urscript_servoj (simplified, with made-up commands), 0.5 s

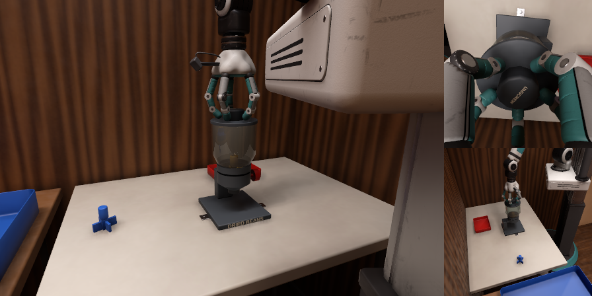R joints -36 22 123 0 35 63, 406 256 275, 0 0 -100, 90 -44 0, 61, tips 0 -39 146, 36 -12 146, 22 31 147, -22 31 146, -36 -12 146. Torso joints 795. Base. Camera -259 276 360, 97 2 -26, 1 -100 -1
servoj([-0.6365, 0.3851, 2.1517, -0.0032, 0.6068, 1.0956])
rq_move(157)
set_thumb([0.000, -0.039, 0.146])
set_index([0.036, -0.012, 0.146])
set_middle([0.022, 0.031, 0.147])
set_ring([-0.022, 0.031, 0.146])
set_little([-0.036, -0.012, 0.146])
set_torso([0.795])
set_base([0.000, 0.000, 0.0000])

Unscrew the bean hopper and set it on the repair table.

servoj([-0.6354, 0.3852, 2.1525, -0.0034, 0.6065, 1.1514])
rq_move(169)
set_thumb([0.000, -0.035, 0.146])
set_index([0.032, -0.010, 0.146])
set_middle([0.019, 0.027, 0.147])
set_ring([-0.019, 0.027, 0.146])
set_little([-0.032, -0.011, 0.146])
